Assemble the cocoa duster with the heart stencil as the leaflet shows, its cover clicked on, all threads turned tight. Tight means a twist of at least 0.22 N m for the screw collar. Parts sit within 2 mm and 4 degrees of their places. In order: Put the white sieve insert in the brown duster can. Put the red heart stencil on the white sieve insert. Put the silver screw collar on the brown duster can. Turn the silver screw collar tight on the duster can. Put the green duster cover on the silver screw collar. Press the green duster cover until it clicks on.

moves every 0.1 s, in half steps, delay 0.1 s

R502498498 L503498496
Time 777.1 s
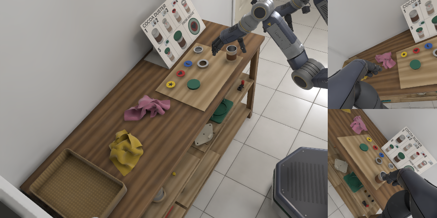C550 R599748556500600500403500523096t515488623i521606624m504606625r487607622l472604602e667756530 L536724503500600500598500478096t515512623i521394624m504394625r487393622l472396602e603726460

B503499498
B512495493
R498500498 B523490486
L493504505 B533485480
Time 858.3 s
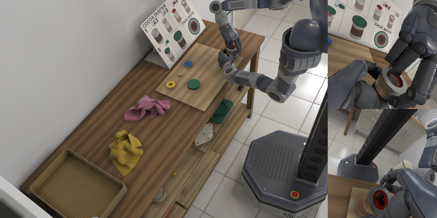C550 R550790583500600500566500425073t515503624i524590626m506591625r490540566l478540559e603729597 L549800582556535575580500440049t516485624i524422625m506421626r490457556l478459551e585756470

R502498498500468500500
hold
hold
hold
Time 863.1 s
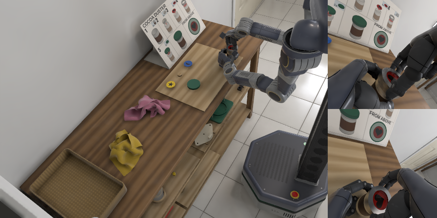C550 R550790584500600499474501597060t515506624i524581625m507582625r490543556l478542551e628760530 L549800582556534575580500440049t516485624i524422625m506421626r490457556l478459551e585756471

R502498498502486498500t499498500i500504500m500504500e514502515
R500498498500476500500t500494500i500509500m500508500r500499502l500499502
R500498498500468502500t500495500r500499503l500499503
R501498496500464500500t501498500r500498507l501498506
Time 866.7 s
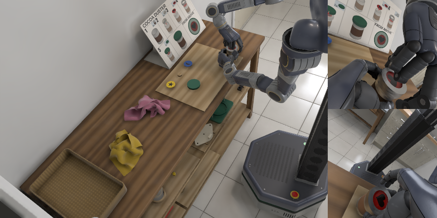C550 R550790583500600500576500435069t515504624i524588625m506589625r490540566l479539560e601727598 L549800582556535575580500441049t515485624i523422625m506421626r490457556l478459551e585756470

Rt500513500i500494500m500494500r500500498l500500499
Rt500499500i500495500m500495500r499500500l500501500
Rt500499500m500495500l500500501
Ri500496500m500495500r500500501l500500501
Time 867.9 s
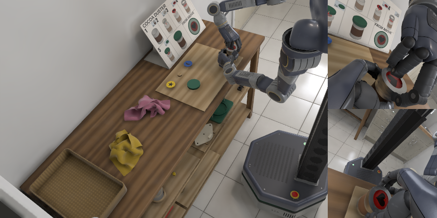C550 R550790583500600500560500420056t515510624i524580625m506581625r490540561l479539555e603728598 L549800582556534575580500440049t515486624i524422625m506421626r490457556l478459551e585756470

R498502498500602500500t502530495i499485498m499485497r500501497l501501498
R498502498500604500500t502526496i499487498m499488497l500501498e588548474
R498502498502606500500t502523497i499489499m500489498r500501498l500501498
R498504500502606500500t501521498m500490498 Li500516497m499516495
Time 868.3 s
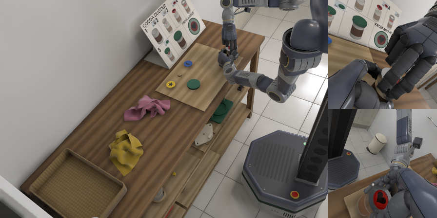C550 R550791582501600500479500402056t515510624i524580625m506581625r490541558l478541552e625740593 L549800582556535575580500440049t515485624i523422625m506421626r490457556l478459551e585756470

R498504500502606500500t501520498r500501499l500501499e579556425
R498504500502606500500t501522498m500489498
R500504502502604500500t502530495i498485498m499486497r500502499
R500504502500604498500t502533493i498483497m499484496
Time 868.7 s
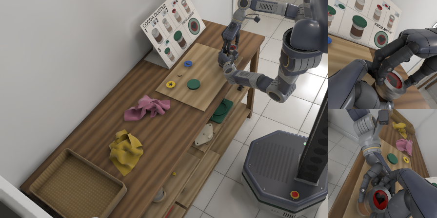C550 R549791582500600499415500447056t516510624i524580625m506581625r490542556l478541551e640752573 L549800582556534575580500440049t515485624i525422625m506421625r490457556l478459551e585756471

R500504502502592498500t502533493
R500502502502562500500
R500502502502538500500e481514427
R500502502502530498500t501531495i498485498m500486497e490506455
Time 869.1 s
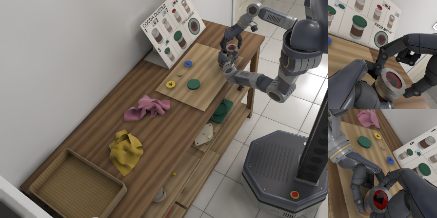C550 R549791583499600499400499492055t516509624i524579625m506581625r490543556l478542551e639759552 L549800582556534575580500440049t515485624i525422625m506421625r490457556l478459551e585756471

R501500504502530498500t501528496i498487498m500488498e536490527
R502502502502530498500t500525497i498489499m500490498e557480564
R504502501502530498500t500521498i499491499m500492499e542484547
R504502501502538500500t499519498i499492499m500493499e527488529
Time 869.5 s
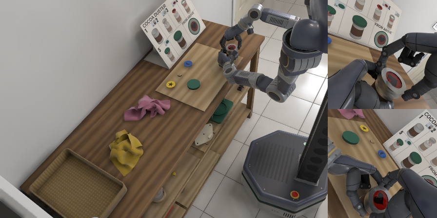C550 R549791583500600499402500517056t516509624i524579625m506580625r490543556l478542551e646757555 L549800583556534575580499441049t516485624i525422625m506421625r490457556l478459551e585756471

R504504501500556498500t500522498i499490499m500491499e518492522
R504504501500570498500t501531495i498486498m500487497e499500504
R504502501502572498500t501534494i498484498m500485497e483506491
R504502501502568498500t501535493e473508491
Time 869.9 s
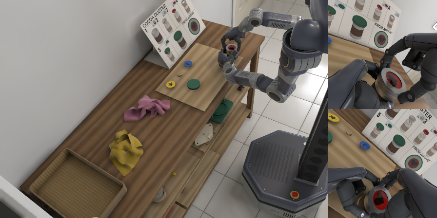C550 R549791583500600499420500560056t515509624i524579625m507581625r490543556l478542551e646756557 L549800582556534575580500440049t515485624i525422625m506421625r490457556l478459551e585756471

R504502501502558498500m499485496e471508495
R506504503502544498500t505533494e471508491
R507504503500528498500t509531495i498487498m499485497
Rt511528496i498489498m499488497e489504494 Lt504472493i498516497m499517495
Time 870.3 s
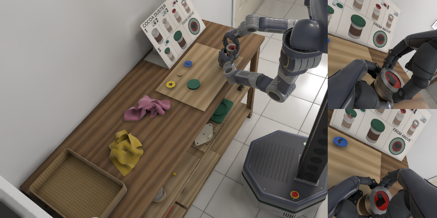C550 R549791583499600499443500582055t509509624i525578625m507581625r490543556l478542551e641758555 L550800583557534575579500439048t514484624i525422625m506420626r490457556l478459551e585756471

Rt512524497i497491498m498490498
Rt512522498i497492499m498491498
Rt511520498i497493499 Lt505474494i498514497m499516495
R504502503502502498500t503510500i499495500m500496500 Lt502487498i499507499m500508498
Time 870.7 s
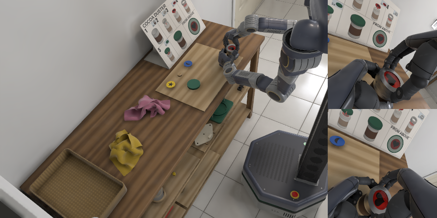C550 R549791583499600499444500583056t514509624i525580625m506581625r490543556l478542551e641758556 L550800583557534574579500439048t514484624i525422625m506420626r490457556l478459551e584756471

R504500503502498498500t497500500i500499500m501501500e503494515 L495498495500498500500t500501500i501500500m501500500
R504500503500494498500t496499500i501500500m502503500e505492525 L495498495500500500500t500502500i501498500m500498500
R502498500500494498500t497499500i500502500m501504500e505492525 L495498495500502500500t500502500i500497500m500497500
R502490498502488500500t498498500i500503500m501505500e511488539 L490496486t500502500i500496500m499496500
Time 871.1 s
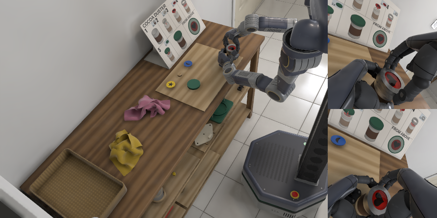C550 R549791584500600499441501581061t511506624i526581625m508583625r490543556l478542551e642757560 L549800582558535574579500438053t514487624i525420625m506418626r490457556l478459551e584756471

R502474498502474500500t500494500i499510500m500508500r500499502l500499501e519476561 L481490472t500508500i499492500m500492500r500501502l500501501
R502466498500464500500t502489500i499515500m499513500r500499504l501497503e520470565 L468484453t500516500i499485500m500485500r500501504l500501503
R501464496500464500500t503493500m499510500l501498505e519472552 L457478437i499487500m500488500r500503505l501503504
R490474488500472500500t503497500i499506500r500499506l500499503 L449474423t501508500r500501506l501501505
